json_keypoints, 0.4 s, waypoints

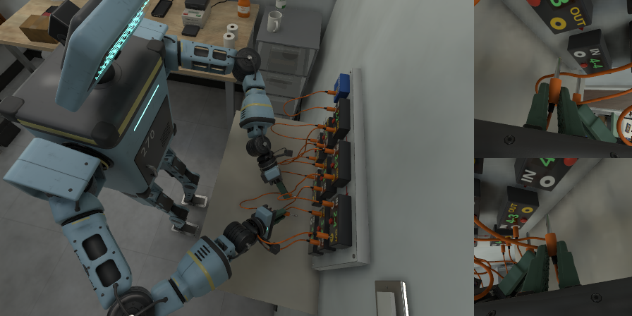R 560 -130 97, 62 61 -50, 1 -64 -77, 12. L 567 -54 92, 65 -58 -50, 0 -66 76, 13. Base. Camera 449 -366 896, -10 46 -88, 98 22 0
{"right": {"points": [485.8, -202.4, 157.0, 560.1, -119.4, 109.5, 560.4, -139.9, 85.0]}, "left": {"points": [489.4, 15.3, 151.8, 566.9, -64.5, 103.9, 566.9, -43.1, 79.3]}, "base": [0.0, 0.0, 0.000]}

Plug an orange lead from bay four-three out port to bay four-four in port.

{"right": {"points": [532.6, -206.8, 148.8, 607.7, -128.4, 96.7, 607.8, -141.2, 81.4]}, "left": {"points": [537.4, 23.5, 143.2, 614.6, -52.9, 91.2, 614.8, -39.7, 76.0]}}
